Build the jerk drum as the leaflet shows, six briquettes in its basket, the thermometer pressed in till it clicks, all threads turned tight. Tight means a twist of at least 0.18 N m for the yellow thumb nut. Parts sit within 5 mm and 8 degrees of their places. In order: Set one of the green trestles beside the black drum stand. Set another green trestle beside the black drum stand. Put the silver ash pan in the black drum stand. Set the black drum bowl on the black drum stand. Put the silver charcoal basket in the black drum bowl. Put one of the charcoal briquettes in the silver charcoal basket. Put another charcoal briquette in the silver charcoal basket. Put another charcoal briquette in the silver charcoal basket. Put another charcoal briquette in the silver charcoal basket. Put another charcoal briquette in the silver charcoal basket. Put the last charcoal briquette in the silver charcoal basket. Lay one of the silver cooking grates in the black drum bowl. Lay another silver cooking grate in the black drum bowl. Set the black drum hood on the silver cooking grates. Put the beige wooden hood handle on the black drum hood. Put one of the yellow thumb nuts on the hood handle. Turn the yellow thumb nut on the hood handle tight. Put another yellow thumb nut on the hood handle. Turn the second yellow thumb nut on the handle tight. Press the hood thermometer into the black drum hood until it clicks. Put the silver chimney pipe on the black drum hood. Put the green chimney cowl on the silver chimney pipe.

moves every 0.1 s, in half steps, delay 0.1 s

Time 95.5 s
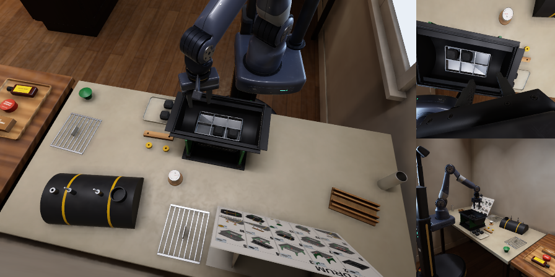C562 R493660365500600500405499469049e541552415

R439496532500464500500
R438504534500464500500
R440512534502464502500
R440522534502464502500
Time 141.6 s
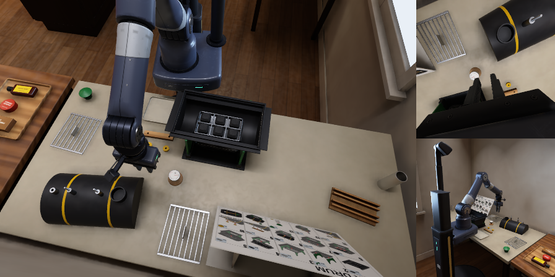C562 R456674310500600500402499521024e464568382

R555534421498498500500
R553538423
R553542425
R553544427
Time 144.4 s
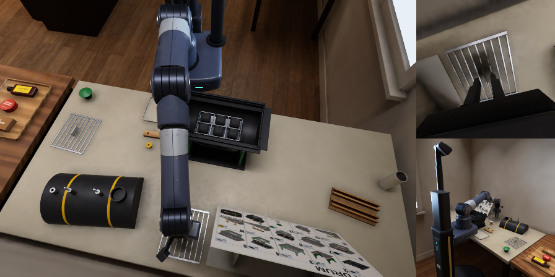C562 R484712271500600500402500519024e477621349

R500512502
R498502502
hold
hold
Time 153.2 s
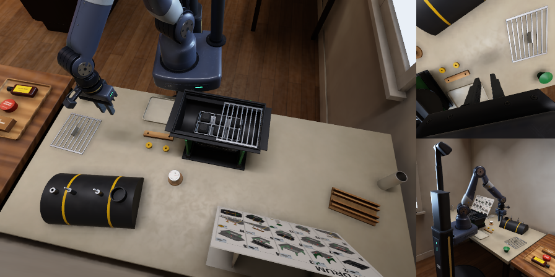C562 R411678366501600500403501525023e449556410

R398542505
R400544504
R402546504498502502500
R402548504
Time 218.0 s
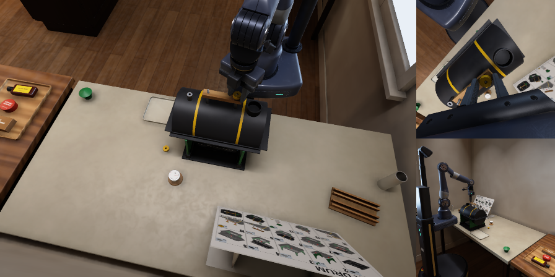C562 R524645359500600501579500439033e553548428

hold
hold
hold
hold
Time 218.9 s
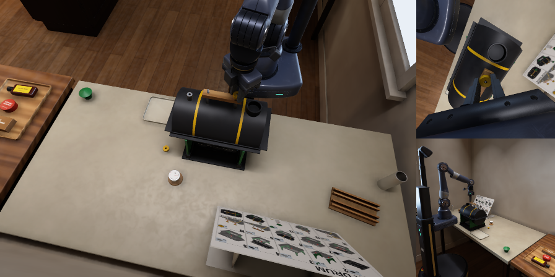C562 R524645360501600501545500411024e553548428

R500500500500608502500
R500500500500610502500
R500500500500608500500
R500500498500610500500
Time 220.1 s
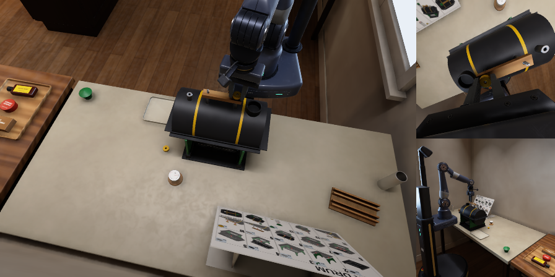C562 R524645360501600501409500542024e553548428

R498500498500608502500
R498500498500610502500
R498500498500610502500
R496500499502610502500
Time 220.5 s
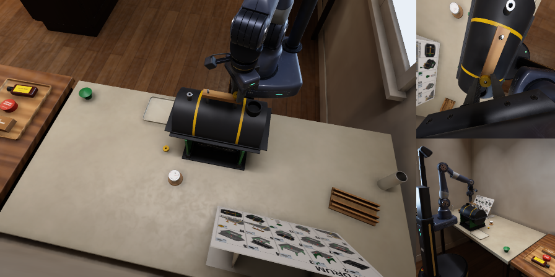C562 R524645360501600500470500596024e553548428

R496500499502608502500
R498500500500608502500
R498500500500608500500
R498500500500610500500
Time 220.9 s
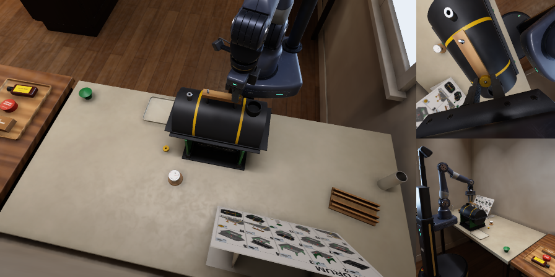C562 R524645360500600500549500587024e553548428

R498500500500610500500
R498500500502610500500
R498500500502610500500
R498500500502600500510
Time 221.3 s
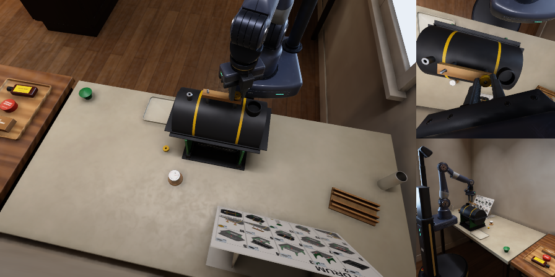C562 R524645359500600500598500522024e553548428

R498500500500562500500
R500500500500524500500
R500500502
R500500502500492500500
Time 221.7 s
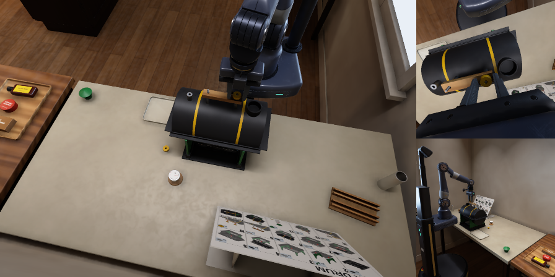C562 R524645359500600500599500483034e553548428

R500500500500452500500
R500500500500412500500
R498500500500396500500
R498500500500392500500
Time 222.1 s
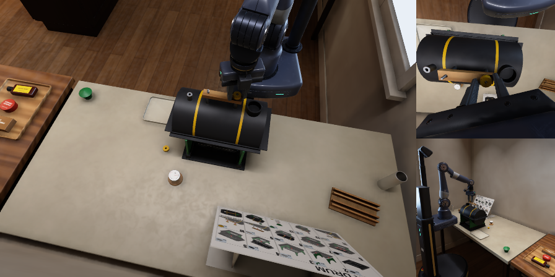C562 R524645360500600500596500527034e553548428

R500500500500390500500
R500500500500390498500
R500498500500390498500
R500498500500392500500
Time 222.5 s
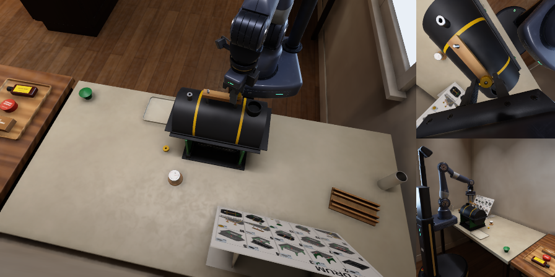C562 R524646359501600501545499589034e553548428

R500500500498392500500
R498500500500390498500
R498500500500390500500
R500500500500390500500
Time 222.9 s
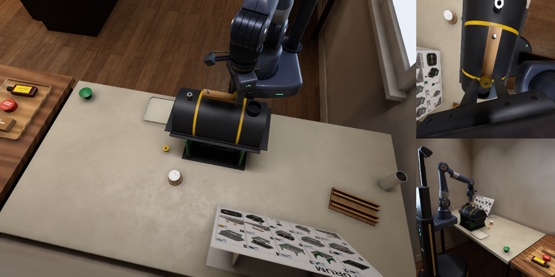C562 R523645359500600501465500594034e553548428

R500500502500390500500
R500500500500392498500
R500500500500392498500
R500500500500392500500
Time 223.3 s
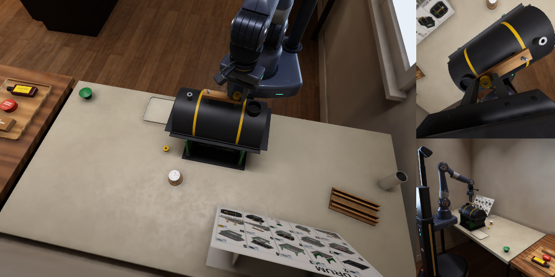C562 R524645359501600500407500537034e553548428

R500500500500392500500
R500498500500392500500
R500498500498392500500
R500500502498392498500
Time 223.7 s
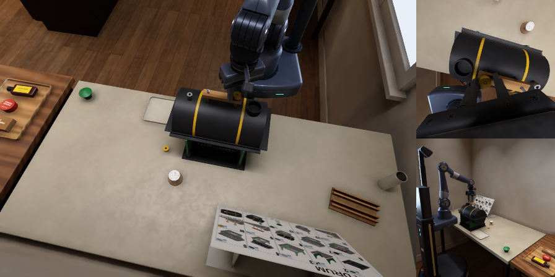C562 R524645359500600501410500457034e553548428

R498500502500392500500
R498500500500392500500
R500500500500390500500
R500500500500392500500
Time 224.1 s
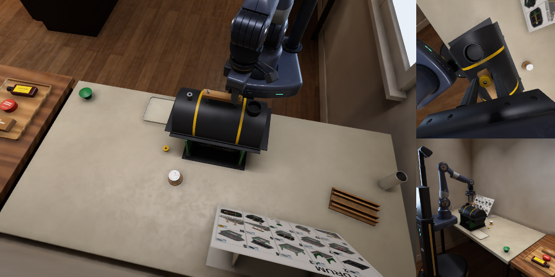C562 R524645359500600500471500404034e553548428

R500500500500392500500
R500500500500390500500
R498500502500390498500
R498498502500398498500
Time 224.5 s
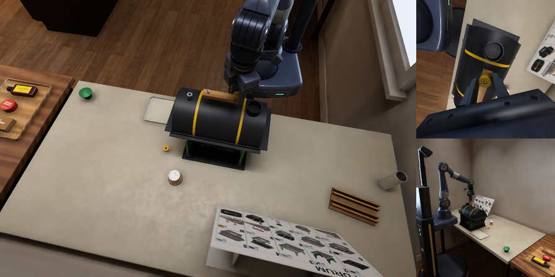C562 R524646359500600501551500414034e553548428

R500498500498438500500
R500500500498478500500
hold
R498500500500500500478
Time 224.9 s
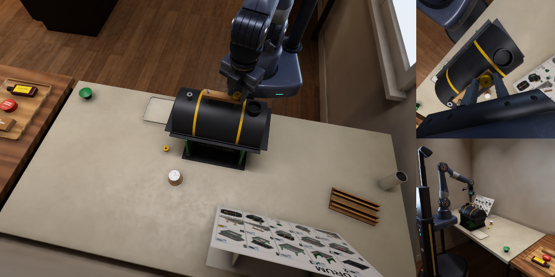C562 R524645360500600500580500439034e553548428

hold
R500500500
hold
hold
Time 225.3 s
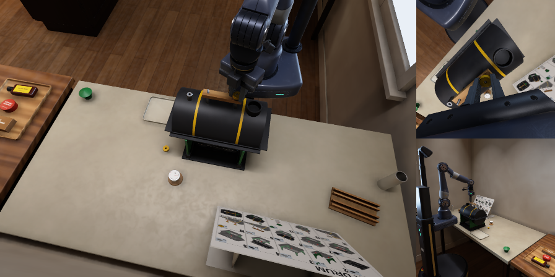C562 R524645359500600500580500439023e553548428

hold
R500500500502544500500
R500500500502588500500
R500500500500600500500
R500500500500600500500
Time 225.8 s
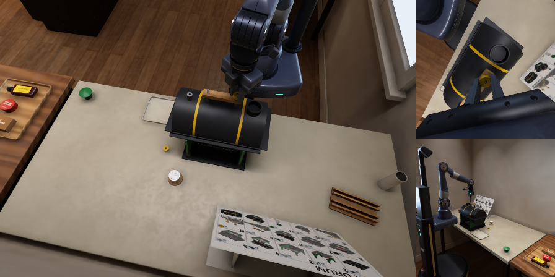C562 R524645360500600500556500417023e553548428

R500500500500600500500
R500500500502602500500
R500500500502602500500
R500500498502602500500
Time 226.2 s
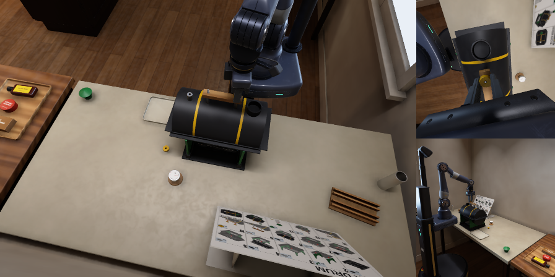C562 R524645360501600500482500402023e553548428

R500500498502602500500
R500500498502602500500
R500500498502602500500
R500500498502602500500
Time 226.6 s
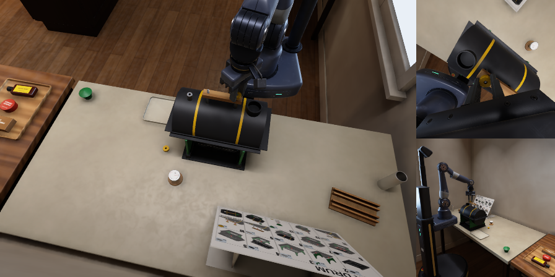C562 R524646360500600500419500442023e553548428

R498500498500602500500
R498500498500600500500
R498500498500582500500
R498500498500566500500
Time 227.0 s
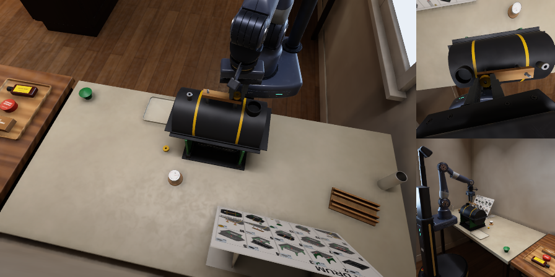C562 R524646360500600500401500514023e553548428

R498500498500558500500
R498500498500554500500
R500500500500496500500
hold
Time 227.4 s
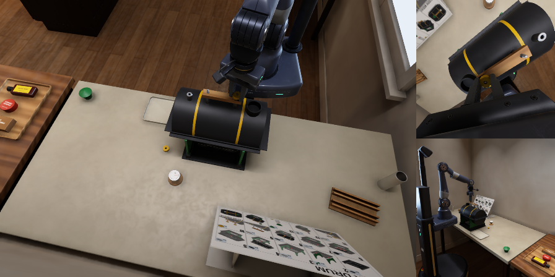C562 R524646360501600500417500555023e553548428

hold
hold
hold
R498500500500496500513
hold
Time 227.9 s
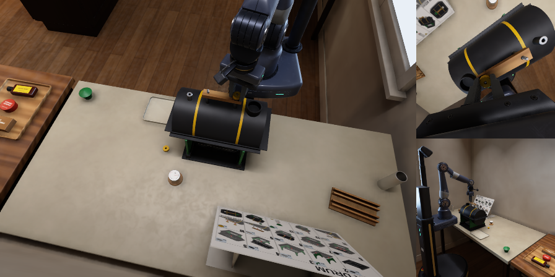C562 R524646360500600500412500547023e553548428

hold
hold
R500498500500500500500
R498480500502502500500
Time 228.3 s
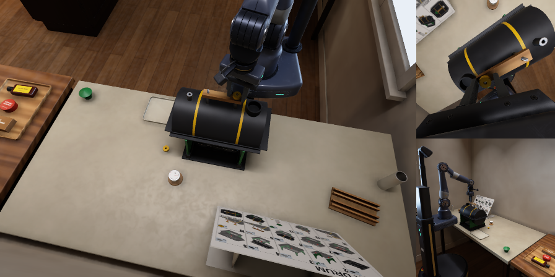C562 R524646360500600500411500545036e553548428

R496458500504504498500
R473444497507512495500
R444440491513522492508
R420456486515528490500
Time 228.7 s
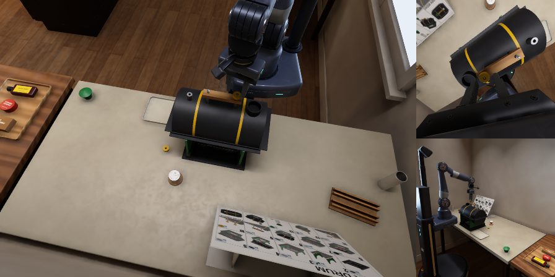C562 R521638360502600503413500549036e553548428

R407476481513530490500
R403498480511530493500
R405516480509530493500
R407534481509530493500
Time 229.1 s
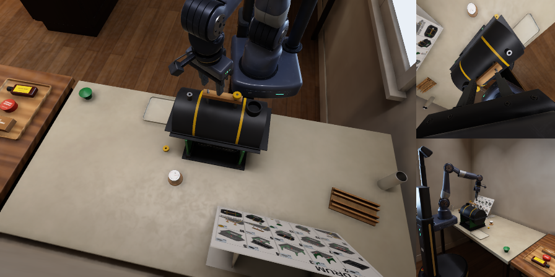C562 R502632356511599511426501567044e543550415

R413544481507528493500
R417552482505530493500
R421558484503530494500
R426564485503528494500
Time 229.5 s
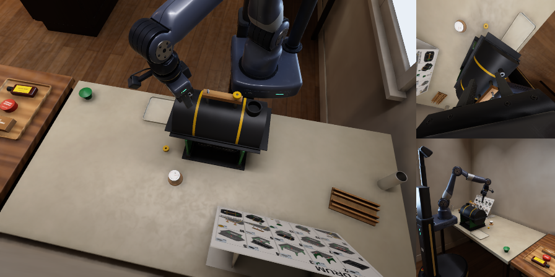C562 R483641351521597513444500583044e526558401

R430568485503528496500
R436574488503530496500
R440580489503532494500
R449584492503532492500
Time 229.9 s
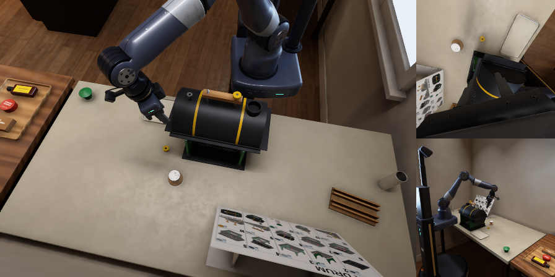C562 R467656348528595511463500593044e510569393

R457588495501530492500
R468594500501532492500
R476596503501532492500
R487598508501532490500
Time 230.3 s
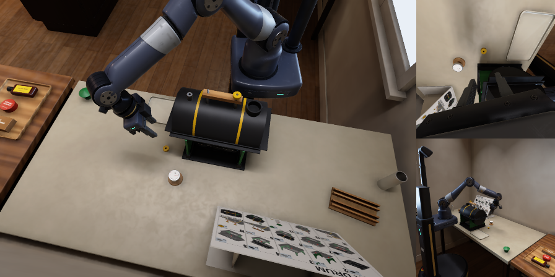C562 R457676347537593505487500599044e496583389

R497598510499532488500
R503590510499528488500
R507578509499524488500
R507552505497516492500
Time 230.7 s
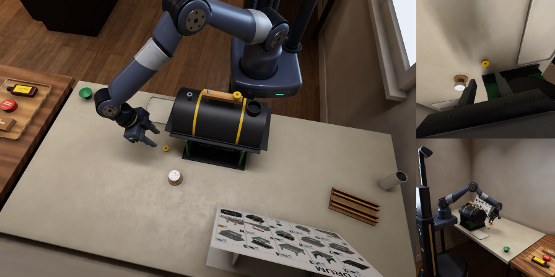C562 R455697348545589496510500599044e486596388

R504526503497508494500
R502508500500504498500
hold
hold
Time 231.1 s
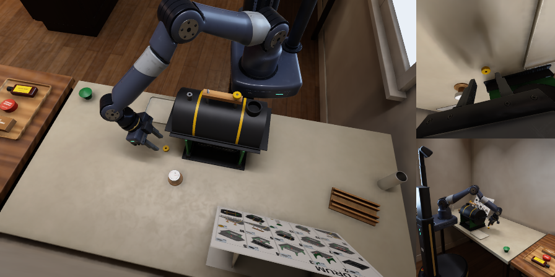C562 R456705349549586491519500598044e483601389

R502498502
R502498502
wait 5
R504498501
hold
hold
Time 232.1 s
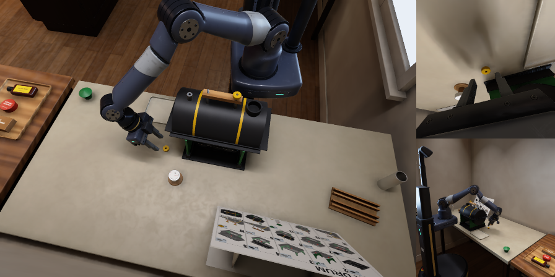C562 R456705349549587491519500598044e483601389

hold
R510516501
R520536502500502500500
R526544501
R526540499
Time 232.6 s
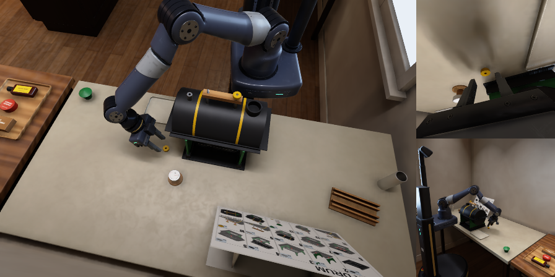C562 R458709349549587490519500598044e483602388

R518528498
R510514499
hold
hold
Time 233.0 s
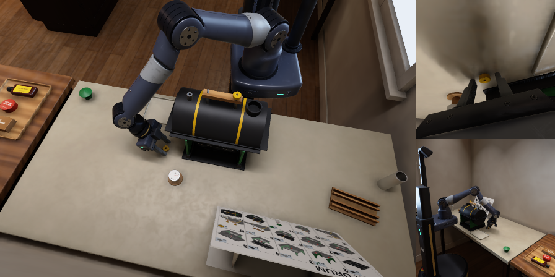C562 R462716348549587490520500598044e483604386

hold
R500500502500500500460
R500500502500500500460
R500498500500500500460
R502498500500500500467
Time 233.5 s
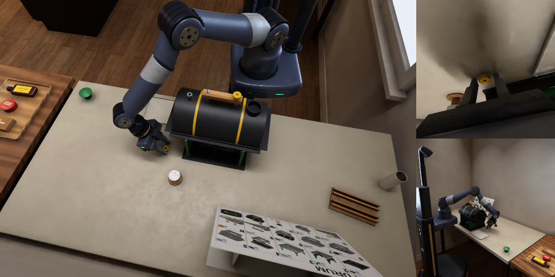C562 R462716348549587490520500598032e483604386

hold
hold
R496490502
R486472504
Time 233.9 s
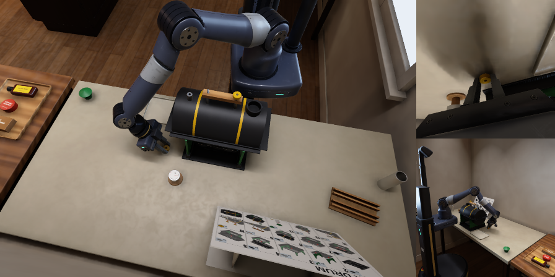C562 R462716348549586491520500598024e483604386

R478460505
R477456507
R477454507
R474452505
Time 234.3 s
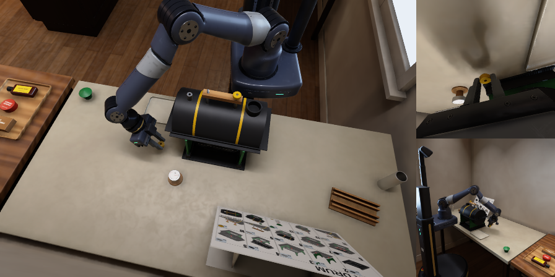C562 R457707349549587490520500598024e483602388

R480454504500494500500
R491454505500486500500
R497446504500476500500
R496434502500468500500
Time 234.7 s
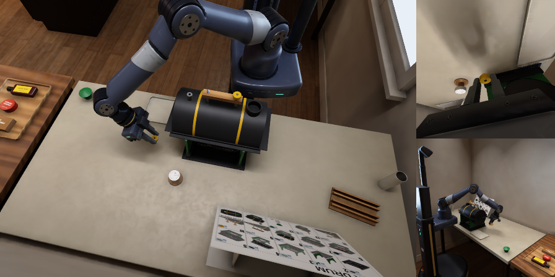C562 R453697350550587494512500599024e484598390

R498426502500464500500
R500420502500462500500
R504418503500464500500
R508414503498464502500
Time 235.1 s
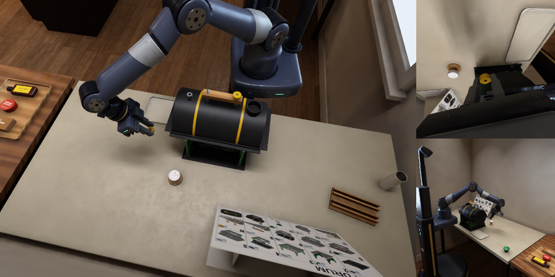C562 R453681351549587507485500599024e487594388

R513414504499464504500
R517414506499464504500
R521414505497464506500
R525414507497466508500
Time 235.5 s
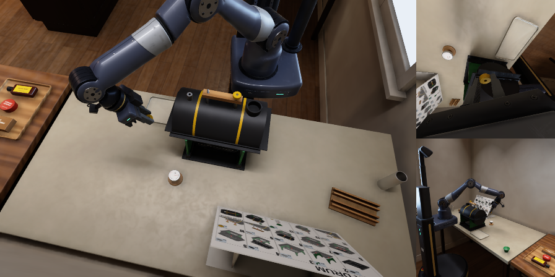C562 R456662352543588519459501591024e494585388

R533416508497466506500
R537420509497464504500
R539422509497464504500
R544424511496464502500
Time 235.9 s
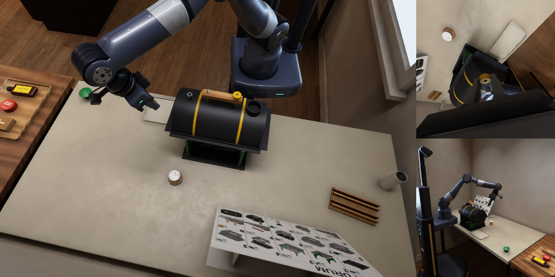C562 R463644353532591526436500577024e505573391

R550430512498464502500
R554438511500464502500
R558448511500464500500
R562458512500464498500
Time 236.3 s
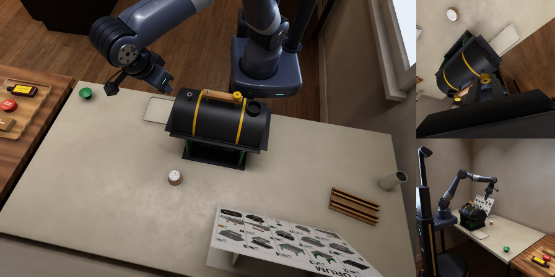C562 R474629355522592533417500556024e518563395

R566474514502464498500
R568490512502466500500
R568504512504466500500
R566516512510466497500
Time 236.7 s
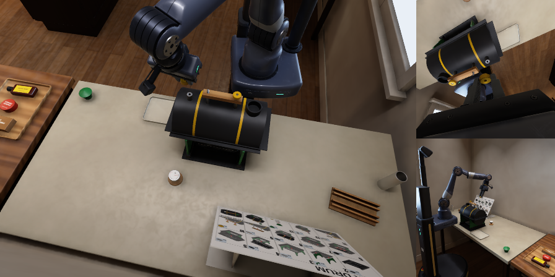C562 R488625358513591538405500532024e530557401

R558528511512466497500
R548534510512466497500
R535532508510470499500
R521526503506474499500
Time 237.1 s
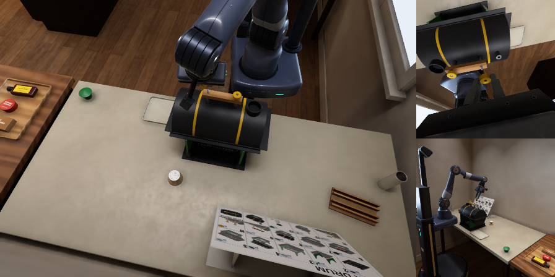C562 R500631360503587548400500506024e537554402

R508518501502482500500
R502508502500492500500
hold
R500498502500498500500
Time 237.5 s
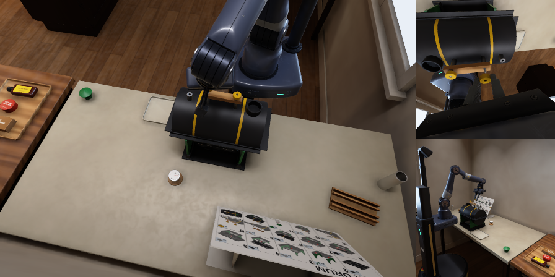C562 R502635360498587550400500495024e539554401

hold
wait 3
R498500500
hold
R498500502
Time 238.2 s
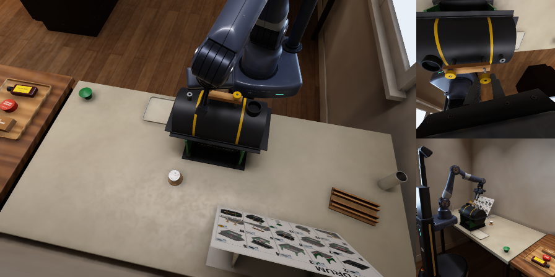C562 R502635360497587550400500494024e539554402

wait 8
R500500502
R501502506
R499504510
R499504512
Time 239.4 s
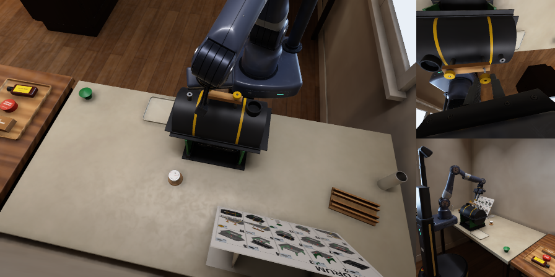C562 R502635361497587550400500494024e539554402

R499504512
R499504510
R499504510
R499504510
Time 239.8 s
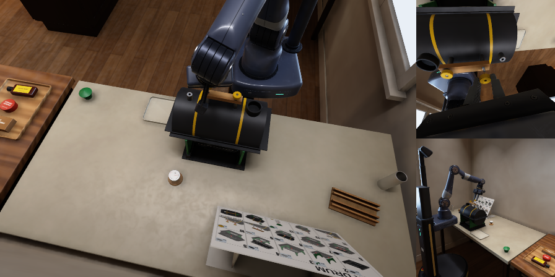C562 R502636363497587550400500494024e540554403

R501506508
R501508506
R500508504
R500510504
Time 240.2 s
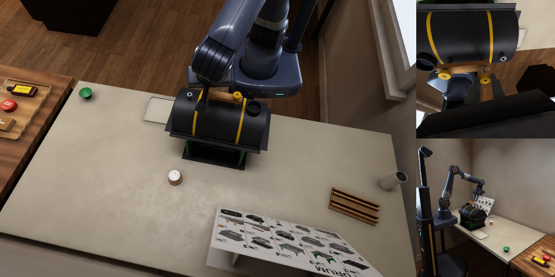C562 R502638365497587550400500494024e540553404

R500510502
R500510502
R500510502
R500510500
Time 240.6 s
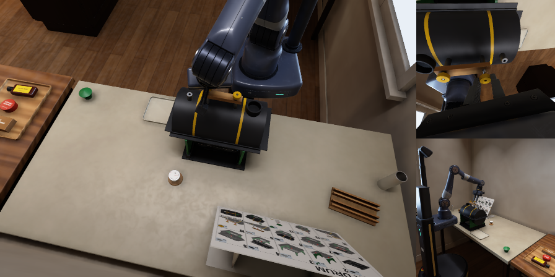C562 R502640365497587550400500494024e539554403

R500510500
R500510502
R500510502
R500510500
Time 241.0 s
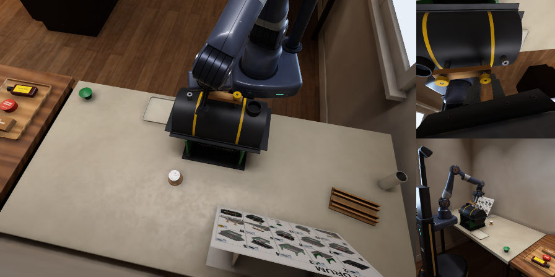C562 R502642365497587550400500494024e539554403

R500508500
R500508500
R500500500
hold
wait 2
